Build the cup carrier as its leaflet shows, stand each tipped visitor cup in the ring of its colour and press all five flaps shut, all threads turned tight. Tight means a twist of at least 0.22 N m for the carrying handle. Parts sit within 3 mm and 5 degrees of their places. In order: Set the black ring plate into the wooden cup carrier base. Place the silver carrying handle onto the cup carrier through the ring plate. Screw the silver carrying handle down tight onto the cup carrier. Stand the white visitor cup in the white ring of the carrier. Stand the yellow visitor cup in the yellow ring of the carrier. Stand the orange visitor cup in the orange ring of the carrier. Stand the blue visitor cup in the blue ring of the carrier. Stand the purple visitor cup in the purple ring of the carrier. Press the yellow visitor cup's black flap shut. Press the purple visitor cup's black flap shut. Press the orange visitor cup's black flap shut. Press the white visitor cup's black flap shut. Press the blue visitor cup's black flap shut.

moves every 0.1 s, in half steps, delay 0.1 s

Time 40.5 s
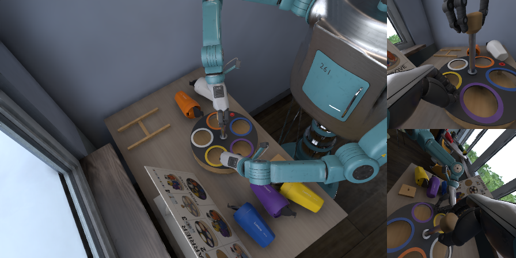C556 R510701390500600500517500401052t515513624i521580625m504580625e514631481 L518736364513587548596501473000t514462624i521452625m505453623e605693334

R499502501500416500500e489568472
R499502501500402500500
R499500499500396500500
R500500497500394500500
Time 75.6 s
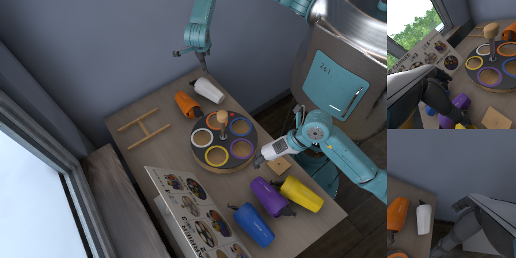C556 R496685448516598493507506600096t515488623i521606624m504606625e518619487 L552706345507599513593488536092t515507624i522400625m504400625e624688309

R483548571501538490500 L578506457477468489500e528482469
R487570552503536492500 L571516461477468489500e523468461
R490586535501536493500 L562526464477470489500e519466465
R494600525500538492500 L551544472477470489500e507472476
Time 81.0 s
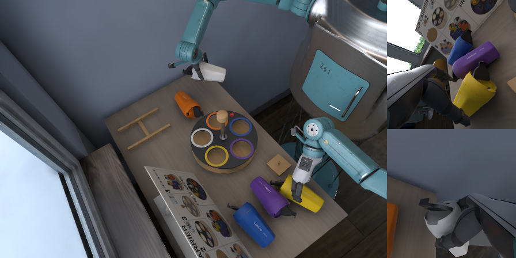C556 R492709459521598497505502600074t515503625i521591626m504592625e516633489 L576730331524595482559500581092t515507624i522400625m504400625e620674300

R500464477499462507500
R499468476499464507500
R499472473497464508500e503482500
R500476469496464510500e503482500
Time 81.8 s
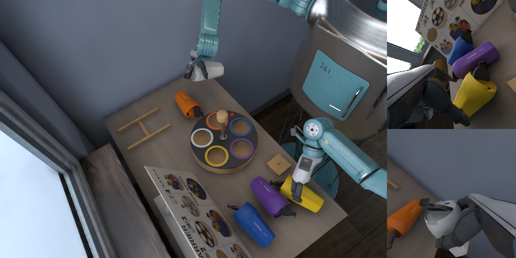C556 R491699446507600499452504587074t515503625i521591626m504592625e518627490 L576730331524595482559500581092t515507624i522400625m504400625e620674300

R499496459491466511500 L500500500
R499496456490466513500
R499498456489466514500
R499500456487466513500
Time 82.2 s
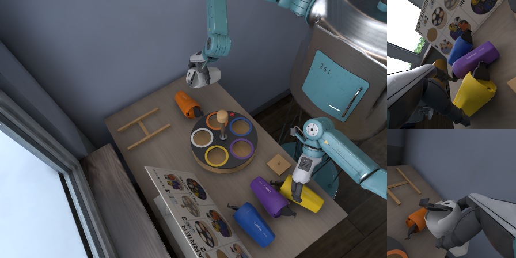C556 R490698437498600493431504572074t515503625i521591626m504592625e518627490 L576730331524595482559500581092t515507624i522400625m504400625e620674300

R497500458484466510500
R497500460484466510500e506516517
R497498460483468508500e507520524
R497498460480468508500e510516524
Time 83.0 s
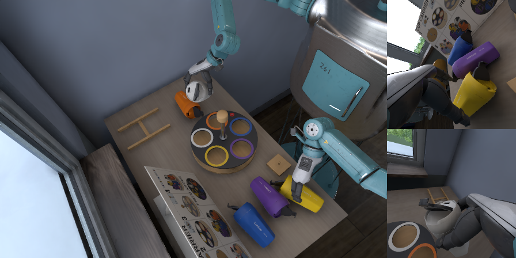C556 R489699418496594465405507530074t515503625i521591626m504592625e521632497 L576730331524595482559500581092t515507624i522400625m504400625e620674300

R496500465476470504500
R495500466476470504500
R495500466475470503500
R493500465475470503500
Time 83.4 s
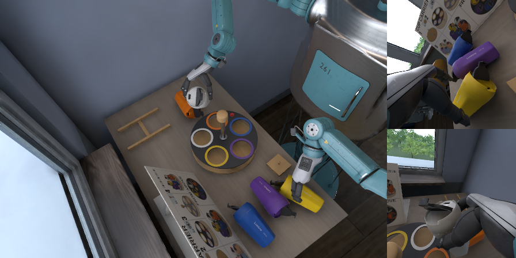C556 R488699410503586449400507506074t515503625i521591626m504592625e523635502 L576730331524595482559500581092t515507624i522400625m504400625e620674300

R493504465475472503500
R493506465475472503500
R493508467473470501500
R493510470473470498500
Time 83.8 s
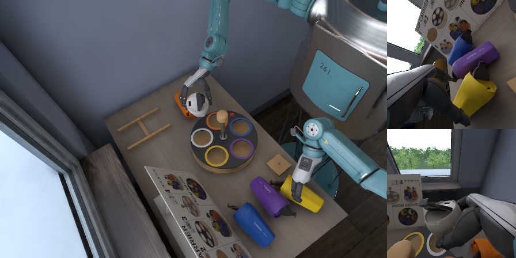C556 R487700402514576436401505483074t515503625i521591626m504592625e523638503 L576730331524595482559500581092t515507624i522400625m504400625e620674300

R495514472475472497500
R493518473473474496500
R493522476473474493500
R494528480475474491500
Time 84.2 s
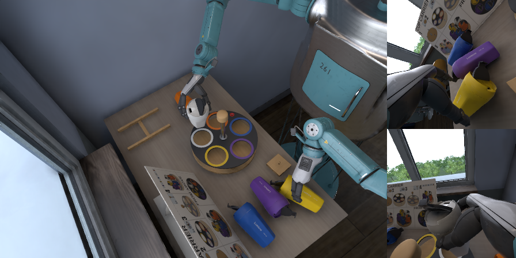C556 R487703395531562428407503463074t515503625i521591626m504592625e521642498 L576730331524595482559500581092t515507624i522400625m504400625e620674300

R494532483475474491500e482538462
R493536484477476491500
R497542491484484493500
R500542494492492497500
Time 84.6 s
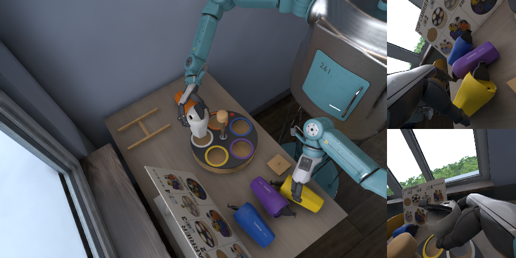C556 R486710392547548426415501447074t514503625i521591626m504592625e518649490 L576730331524595482559500581092t515507624i522400625m504400625e620674300

R501528499
hold
hold
R500516500499500499500
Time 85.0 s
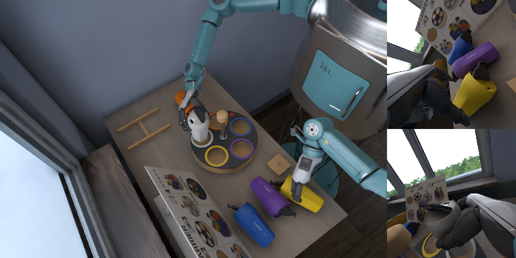C556 R486714392548547426416501446074t514503625i521591626m504592625e517652489 L576730331524595482559500581092t515507624i522400625m504400625e620674300

R501534499497500497500
R501544499
R500542500
R500536500
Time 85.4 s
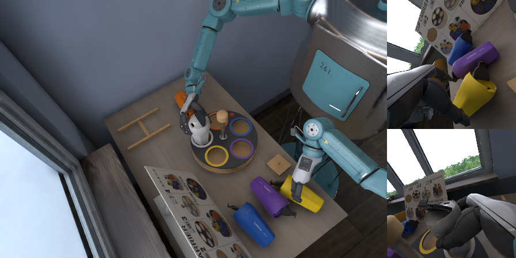C556 R487722392548545425416501446074t514503625i521591626m504592625e517658486 L576730331524595482559500581092t515507624i522400625m504400625e620674300

R500530500t504537495
R500524500
R500518500t503528498i499483500m500491500
R500510500t500509500i500494500m500497500
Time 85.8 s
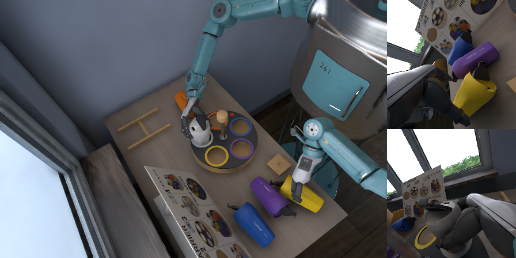C556 R487728392548545425416501446074t515503625i521591626m504592625e518662483 L576730331524595482559500581092t515507624i522400625m504400625e620674300

Rt499500500i500501500m500501500
Rt499499500i500501500m500501500
Rt500499500i500502500m500502500
Rt500499500i500502500m500503500
Rt500495500i500506500m500506500
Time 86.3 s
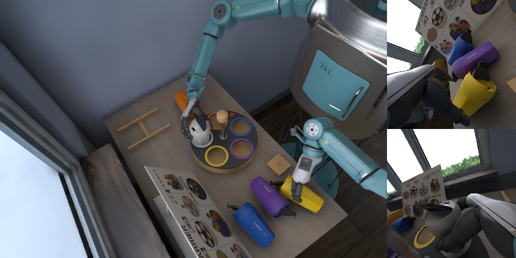C556 R487728392548545425416501446080t515499624i521594626m504594625e518662483 L576730331524595482559500581092t515507624i522400625m504400625e620674300

Rt500490499i500507500m500510500
hold
Ri500505500
Rt501499500
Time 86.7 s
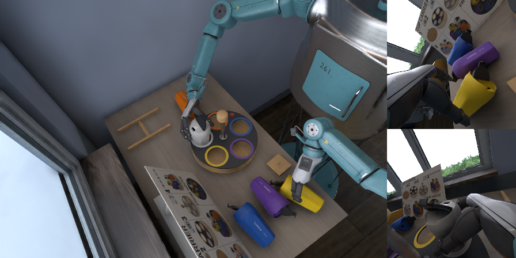C556 R487728392548545425416501446096t514490623i521602625m504604625e518662483 L576730331524595482559500581092t515507624i522400625m504400625e620674300

hold
hold
hold
R487490518
R476476538
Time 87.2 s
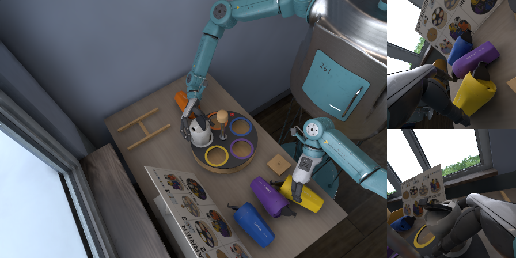C556 R487728392548545425416501446096t515490624i521602625m504604625e518661484 L576730331524595482559500581092t515507624i522400625m504400625e620674300

R466456556
R463440562
R471418545
R486400520
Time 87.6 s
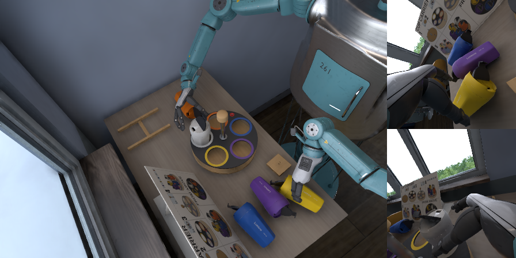C556 R479718404548545425415501447096t515490624i521602625m504604625e518652491 L576730331524595482559500581092t515507624i522400625m504400625e620674300

R496390504
R499390501
R500392500
R500400500
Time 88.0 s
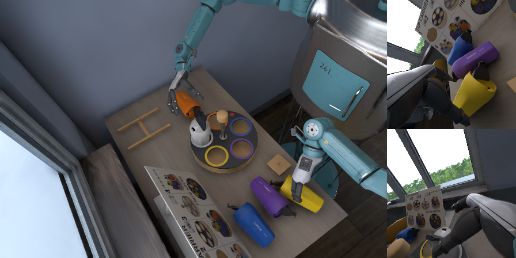C556 R478695405548545425415501447096t515490624i521602625m504604625e521639499 L576730331524595482559500581092t515507624i522400625m504400625e620674300

R500420500
R500442500
R500470500
R500490500
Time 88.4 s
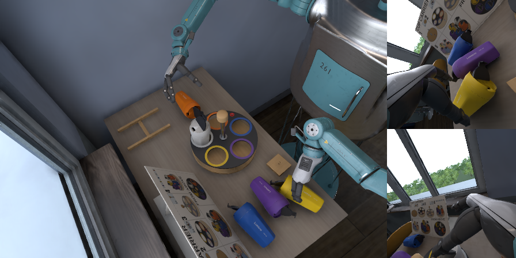C556 R478679405548545425415501447096t515490624i521602625m504604625e523633502 L576730331524595482559500581092t515507624i522400625m504400625e620674300

hold
hold
R500500497
R500500494500500503500
R497500489499500507500
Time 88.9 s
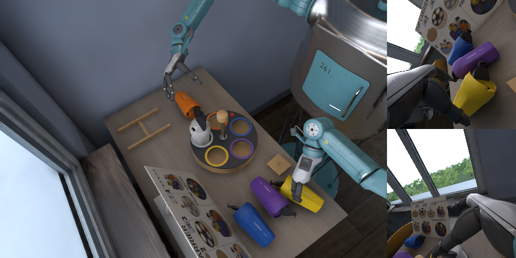C556 R478679405548545425416501446096t515490624i521602625m504604625e523633501 L576730331524595482559500581092t515507624i522400625m504400625e620674300

R496502482499500513500
R492502474498502518500
R493502467500502523500
R492504463501504527500
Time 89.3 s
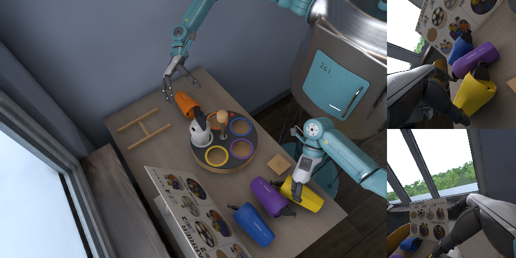C556 R477679400543550424416491447096t515490624i521602625m504604625e521635499 L576730331524595482559500581092t515507624i522400625m504400625e620674300

R490504456500506531500
R490506453503506534500
R489506455504508535500
R488506456505510537500
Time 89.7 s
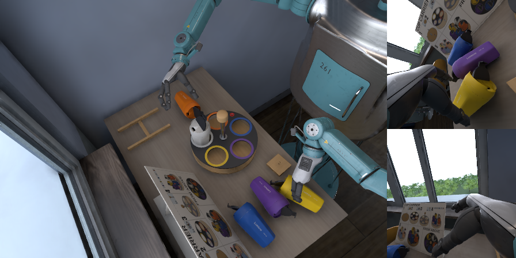C556 R474681391527559424418473450096t515490624i521602625m504604625e519639496 L576730331524595482559500581092t515507624i522400625m504400625e620674300

R486510457507512538500
R486512463511514537500
R486514472514518534500e499548487
R483516483517520531500e503558489
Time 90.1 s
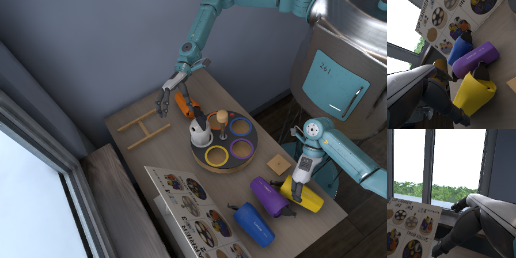C556 R470683383503568427424454454096t515490624i521602625m504604625e518648492 L576730331524595482559500581092t515507624i522400625m504400625e620674300

R483526497522520528500e506560489
R482526510525520526500e510558493
R483532523530522521500e514560494
R484538538535522516500e518558499
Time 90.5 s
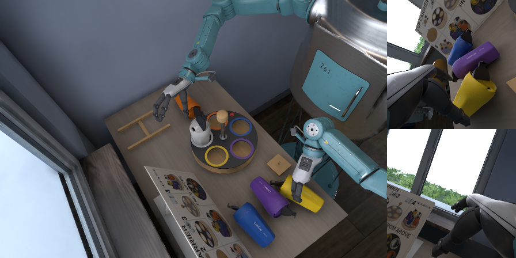C556 R466689383478578441427447457096t515490624i521602625m504604625e520660490 L576730331524595482559500581092t515507624i522400625m504400625e620674300

R486542551538520510500e523558500
R491546562540518506500e527554504
R497548574541516502500e530550507
R502550582542514497500e531548512
